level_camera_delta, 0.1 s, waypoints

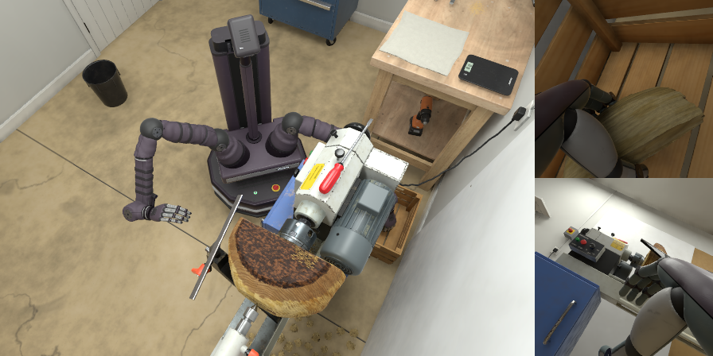R -387 1373 563, 92 34 -20, 33 -94 -10, 74, tips 15 -2 140, 21 86 141, 4 87 140, -13 87 136, -28 90 121. L 611 2000 766, -11 96 25, -38 -27 88, 46, tips 15 -1 141, 21 -69 140, 4 -56 138, -12 -61 135, -27 -70 121. Camera 2053, -3 88 48, 100 3 0

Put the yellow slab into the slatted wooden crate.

R499501500500499499501t500500500i500500500m500500500r500500500l500500500 L500504500500500499485t500486501i499511498m500500500r500501500l499502500
